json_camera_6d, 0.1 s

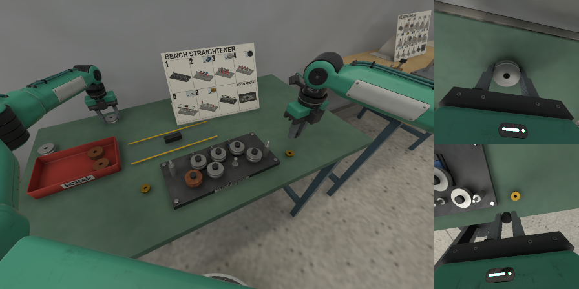R 255 -35 578, 0 69 73, 90 -31 30, 20. L -494 -123 827, 1 69 73, 90 -32 29, 53. Camera 527, 0 -69 -72
{"right": {"position": [0.255, -0.035, 0.578], "rotation": [-0.428, -0.657, 0.621, 0.904, -0.309, 0.296], "gripper": 0.020}, "left": {"position": [-0.494, -0.123, 0.827], "rotation": [-0.432, -0.652, 0.623, 0.902, -0.319, 0.292], "gripper": 0.053}}

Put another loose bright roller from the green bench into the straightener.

{"right": {"position": [0.255, -0.035, 0.578], "rotation": [-0.428, -0.657, 0.621, 0.904, -0.308, 0.296], "gripper": 0.008}, "left": {"position": [-0.494, -0.128, 0.822], "rotation": [-0.432, -0.653, 0.622, 0.902, -0.318, 0.293], "gripper": 0.040}}
